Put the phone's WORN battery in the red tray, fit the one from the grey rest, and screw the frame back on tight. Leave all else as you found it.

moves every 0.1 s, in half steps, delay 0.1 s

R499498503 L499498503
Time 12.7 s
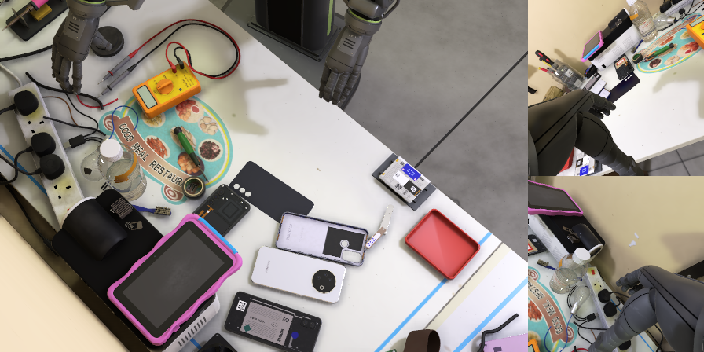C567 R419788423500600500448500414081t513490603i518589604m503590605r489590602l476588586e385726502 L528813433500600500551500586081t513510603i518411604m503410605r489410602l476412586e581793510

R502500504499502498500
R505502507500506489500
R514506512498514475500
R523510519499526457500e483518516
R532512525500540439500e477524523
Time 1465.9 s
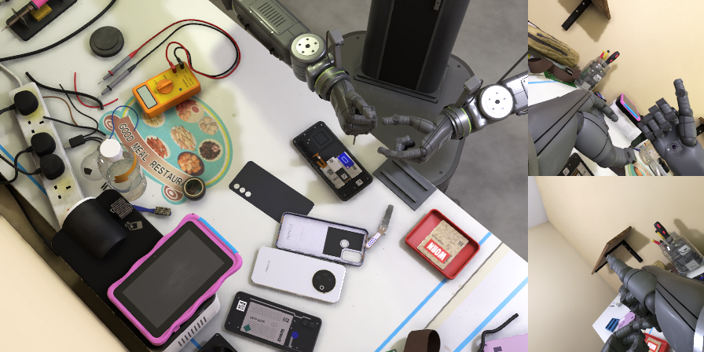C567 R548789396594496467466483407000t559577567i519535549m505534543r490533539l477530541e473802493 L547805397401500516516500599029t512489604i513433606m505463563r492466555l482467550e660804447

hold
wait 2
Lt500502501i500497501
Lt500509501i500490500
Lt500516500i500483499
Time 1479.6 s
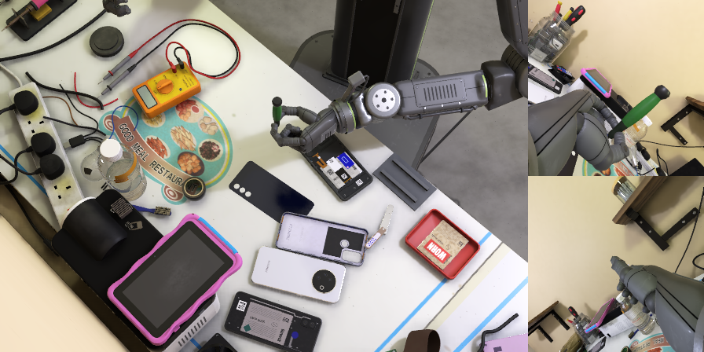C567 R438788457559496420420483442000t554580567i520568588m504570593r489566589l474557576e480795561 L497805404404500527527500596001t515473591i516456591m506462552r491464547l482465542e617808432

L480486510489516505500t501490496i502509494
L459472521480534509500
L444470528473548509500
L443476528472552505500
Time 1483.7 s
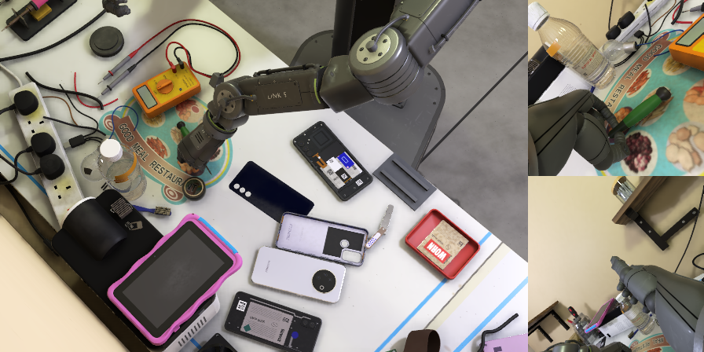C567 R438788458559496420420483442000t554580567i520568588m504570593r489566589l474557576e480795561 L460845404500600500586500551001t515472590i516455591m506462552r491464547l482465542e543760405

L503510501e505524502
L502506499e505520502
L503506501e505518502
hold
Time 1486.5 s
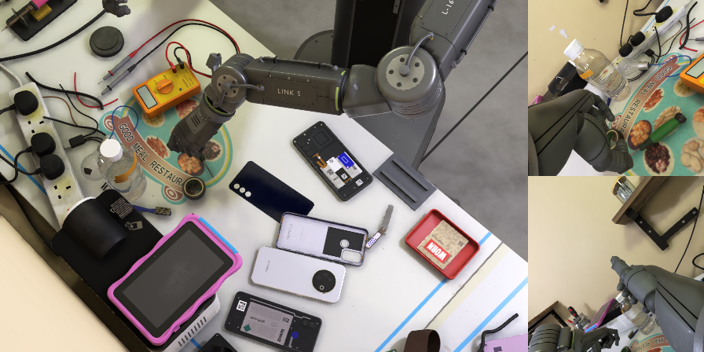C567 R438788457559496420420483442000t554580567i520568588m504570593r489566589l474557576e480795561 L461826404500600500586500551018t514482590i514439591m505464562r492466556l482467550e552763399

hold
L510472502t499506500i499494500
L519446505t499511503i499489503
L526426506t499510503
L533424506t500502500i500498499
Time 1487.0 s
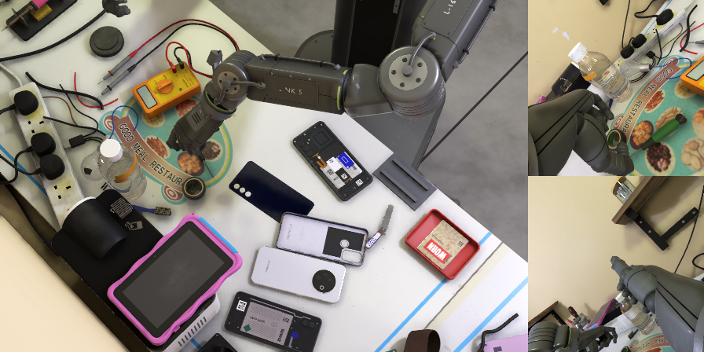C567 R438788457559496420420483442000t554580567i520568588m504570593r489566589l474557576e480795561 L462821404500600500586500551030t513490592i513431593m505464562r492466556l482467550e555759397

L551436498500494500500t500503503i500497503
L573452487500488500500t500507508i500491510e558466467
L594468476500482500500t500512512i500486512
L607476470502478499500t502516507i500488506
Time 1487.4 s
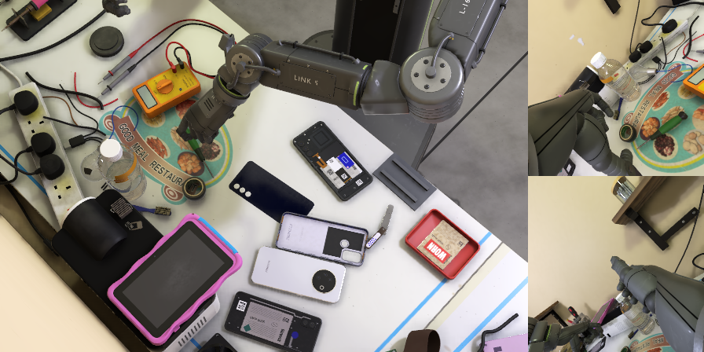C567 R438788458559496420420483442000t554580567i520568588m504570593r489566589l474557576e480795562 L471811403499600499584501554041t513497599i512422601m505464562r492466556l482467550e564754391

L612480468502476499500t500510502i500493500
L614480467501476497500t499505499
L612480468499476498500t498502500e594476482
L612480468499476498500t499502500e594460487
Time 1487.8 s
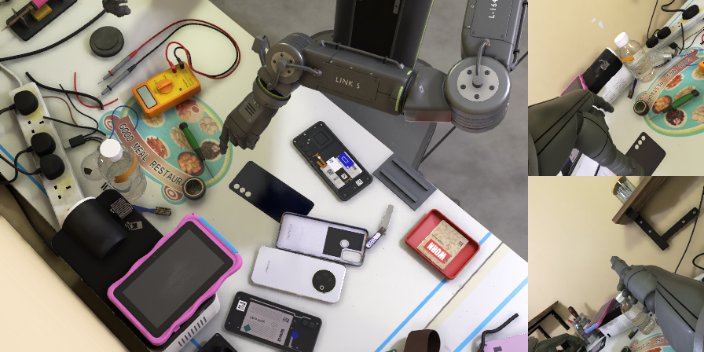C567 R438788457559496420420483442000t554580567i520568588m504570593r489566589l474557576e480795562 L490807398499600500576501565059t513509603i512412604m505464562r492466556l482467550e581751387

L614482467501476497500e596458492
L614482467502476499500e595460499
L614482467502476499500e597454503
L612482468500476500500e596456512
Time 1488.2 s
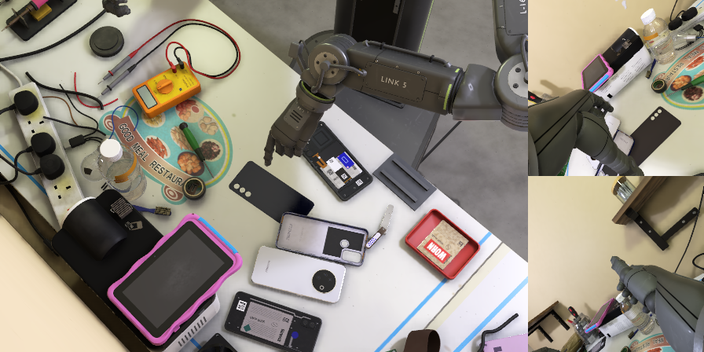C567 R438788457559496420420483442000t554580567i520568588m504570593r489566589l474557576e480796562 L509804392499600500566501575061t512511603i512411604m505464562r492466556l482467550e598744386

L612480468499476498500e601470518
L612482468501476497500e604484526
L614482467501474497500e607490533
L613482465502474499500e608490541
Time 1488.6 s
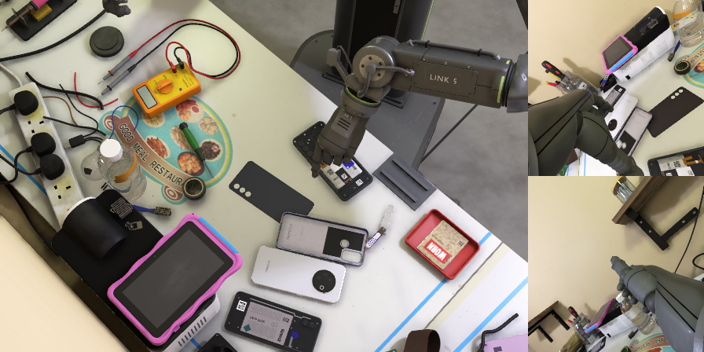C567 R438788457559496420420483442000t554580567i520568588m504570593r489566589l474557576e480795561 L528800386500600500555500584061t512511603i512411604m505464562r492466556l482467550e616740390

L614482467500476500500
L612480468500476500500
L612482468499476498500
L605482471501476497500
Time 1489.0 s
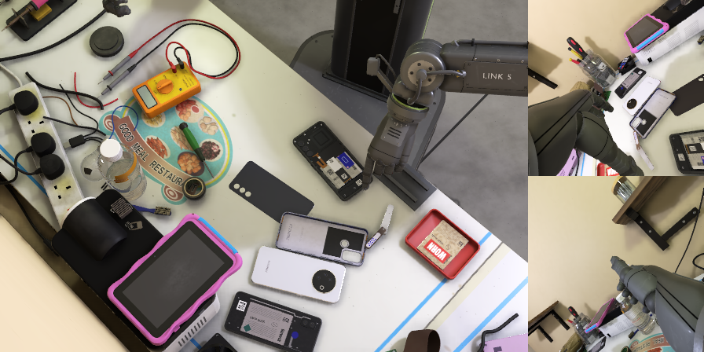C567 R438788457559496420420483442000t554580567i520568588m504570593r489566589l474557576e480795561 L547797380499600500542500591061t512511603i512411604m505464562r492466556l482467550e635740400

L574488480
L537492491499492498500
hold
hold
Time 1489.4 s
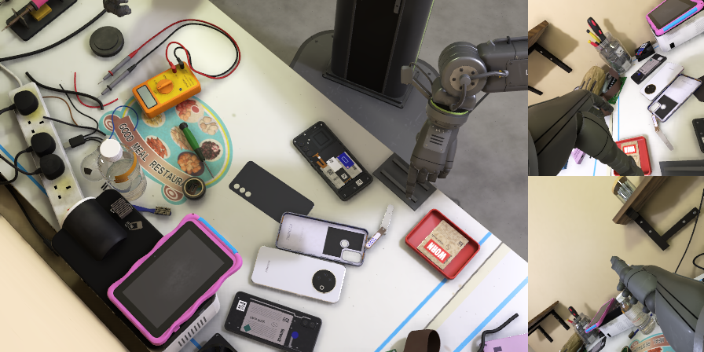C567 R439788457559496420420483442000t554580567i520568588m504570593r489566589l474557576e480795561 L559795377500600500534500594061t512511603i512411604m505464562r492466556l482467550e642740405

L500500500500500500500
L501500502
hold
hold
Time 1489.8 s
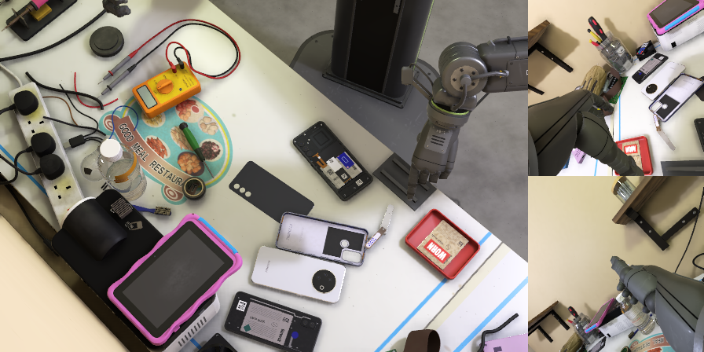C567 R438788457559496420420483442000t554580567i520568588m504570593r489566589l474557576e480795561 L559795376500600500533500594061t512511603i512411604m505464562r492466556l482467550e642740405

hold
hold
hold
hold
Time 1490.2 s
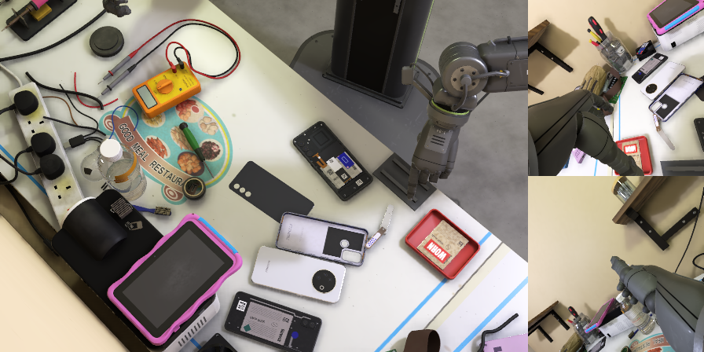C567 R438788457559496420420483442000t554580567i520568588m504570593r489566589l474557576e480795561 L559796377500600500533500594061t512511603i512411604m505464562r492466556l482467550e642740405

hold
hold
hold
hold
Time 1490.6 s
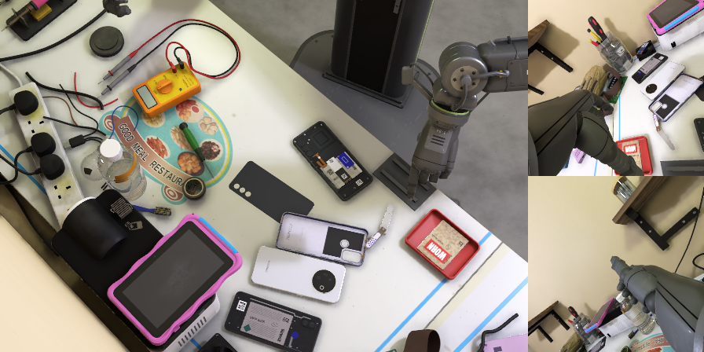C567 R438788457559496420420483442000t554580567i520568588m504570593r489566589l474557576e480795561 L559796377500600500533500594061t512511603i512411604m505464562r492466556l482467550e642740405

done
